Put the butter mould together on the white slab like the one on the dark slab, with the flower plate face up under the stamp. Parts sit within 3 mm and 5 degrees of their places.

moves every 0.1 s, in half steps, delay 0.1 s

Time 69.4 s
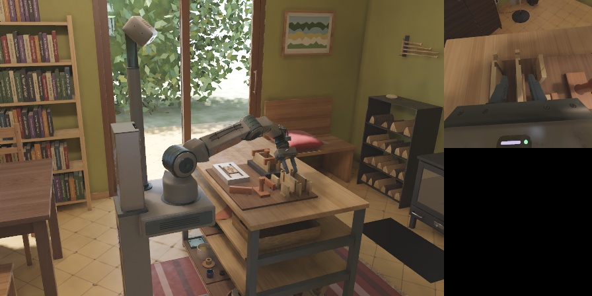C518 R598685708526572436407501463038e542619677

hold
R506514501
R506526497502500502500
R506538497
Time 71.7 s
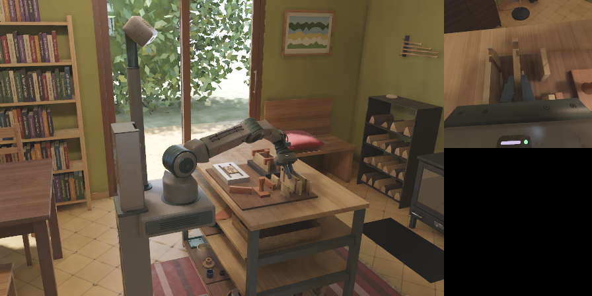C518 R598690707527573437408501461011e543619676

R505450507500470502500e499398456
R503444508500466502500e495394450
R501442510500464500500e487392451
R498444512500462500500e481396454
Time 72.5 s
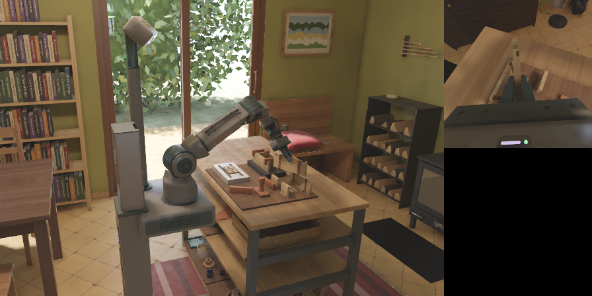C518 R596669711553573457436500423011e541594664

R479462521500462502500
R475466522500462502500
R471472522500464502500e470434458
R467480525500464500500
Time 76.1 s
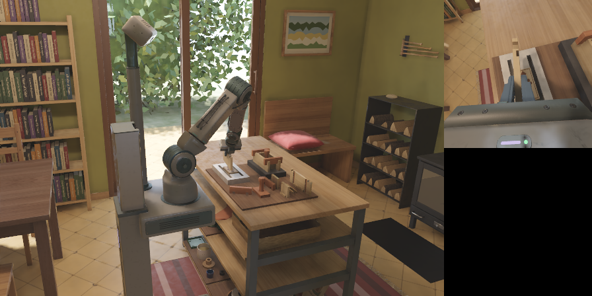C518 R513678754483575564597500526011e528573658

R485530508498480500500
R493524505500486500500
R501514504
hold
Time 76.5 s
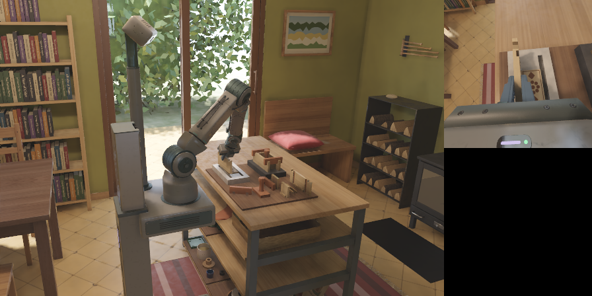C518 R511683755476575562593500536011e528576662

hold
hold
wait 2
R503498504
hold
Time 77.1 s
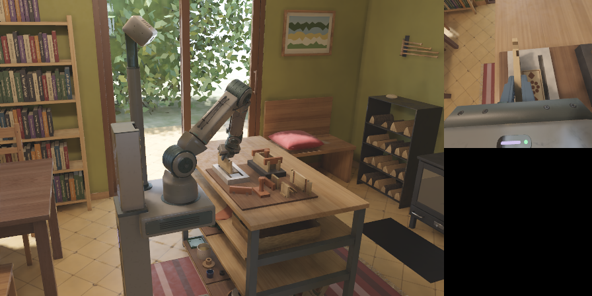C518 R511683755476575562593500536011e528576662

hold
hold
R503502504
R503508504
R503512506
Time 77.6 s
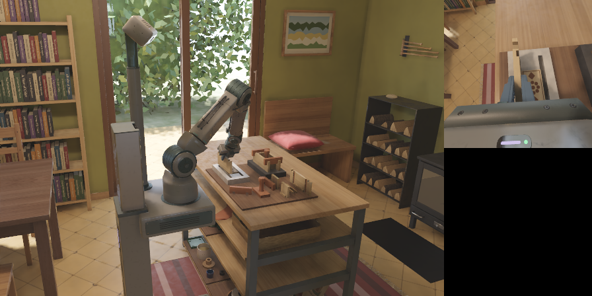C518 R510684755476575562593500536011e528576662

R505512505
R505512503
R507510503
R507508505
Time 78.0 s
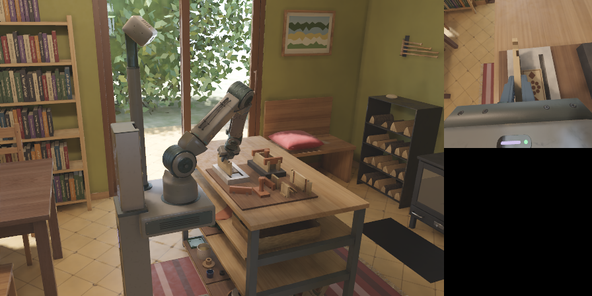C518 R511686755476575562593500536011e530578662

R505506507
R503506506502500502500
R503508504504500501500
R502512502505498503500
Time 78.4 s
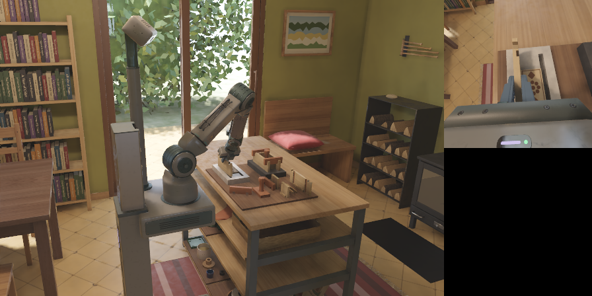C518 R511687756476574563593500536011e531580662

R502512502505498503500
R502512502505500503500
R502512502504500501500
R502512502
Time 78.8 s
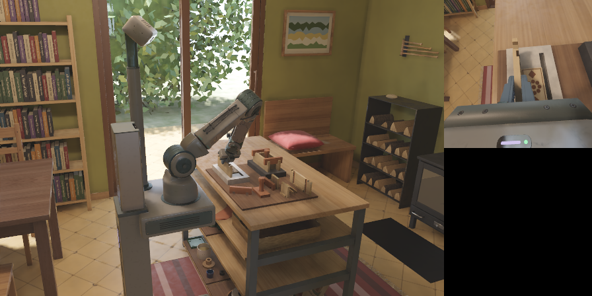C518 R511689755475572565593500536011e539586658

R503508504
hold
hold
R503506504498500500510
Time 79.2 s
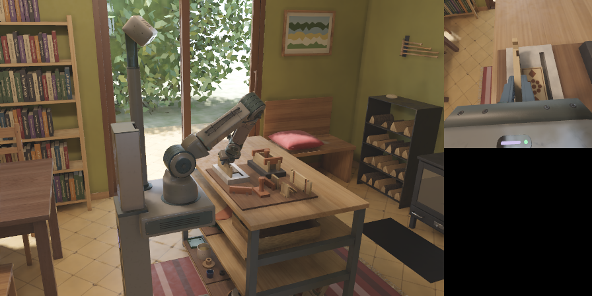C518 R511690755475571566593500536011e542589656

hold
hold
R505502503500500502500
R504492501
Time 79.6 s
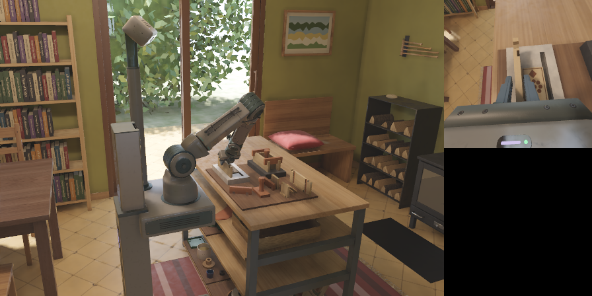C518 R511690755475571565593500536021e541589657

R505468503
R510450501500500500507
R529454492
R556472484500500500515
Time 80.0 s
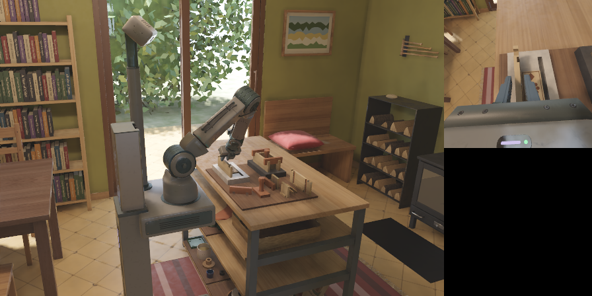C518 R512683755474571566593500537029e537582657

R581488476
R597498470
R604502464
R604502466
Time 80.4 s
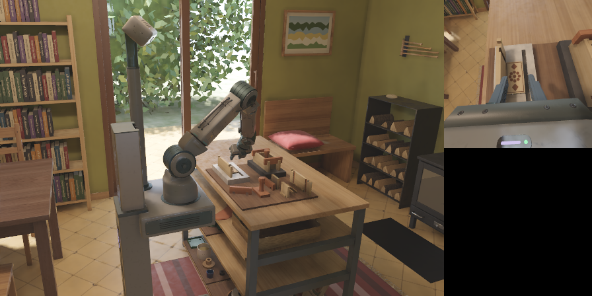C518 R528680748474571565593500537038e533576654

R604504466
R604504466498500502500
R604504464
R604504466
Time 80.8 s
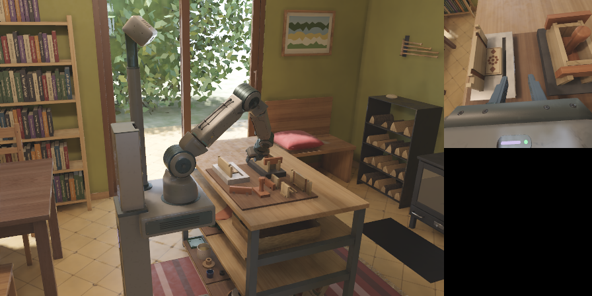C518 R549680740474572565593501537038e536578651

R602506467
R602506467
R604506466
R606504466
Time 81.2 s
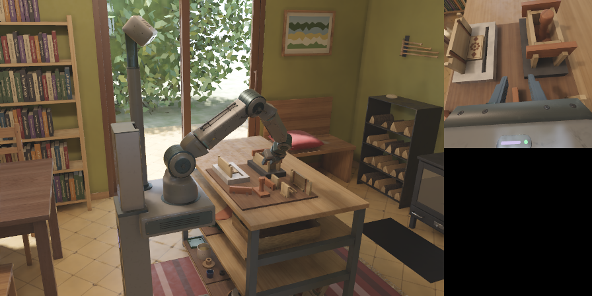C518 R570681732474572565593501537038e542584649

R604504466
R604504466
R606506464
R602508467
